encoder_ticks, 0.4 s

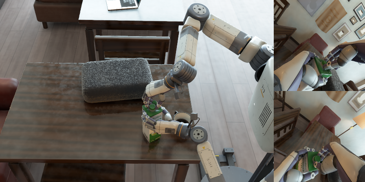R joints 105 39 -101 119 62 -81 90, 527 -111 238, 0 0 -100, 100 -10 0, 15, tips 21 34 124, 19 68 126, 3 60 124, -13 58 122, -27 59 109. L joints 30 18 -64 113 -32 -50 149, 527 -109 205, 44 -90 -9, -90 -44 0, 59, tips 17 -13 124, 21 -88 126, 4 -87 125, -12 -86 121, -28 -86 110. Torso joints 654. Camera 625 701 1209, -2 -68 -74, -100 1 2
3239,2490,895,3403,2751,1130,3067,15,21,34,124,19,68,126,3,60,124,-13,58,122,-27,59,109,2386,2250,1325,3338,1689,1482,3744,59,17,-13,124,21,-88,126,4,-87,125,-12,-86,121,-28,-86,110,654

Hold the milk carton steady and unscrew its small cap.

3239,2492,896,3403,2752,1136,3057,0,16,74,102,20,36,113,4,51,120,-13,58,122,-27,59,109,2386,2250,1323,3337,1688,1486,3744,44,14,-42,118,21,-72,125,5,-78,124,-12,-82,121,-28,-85,110,654
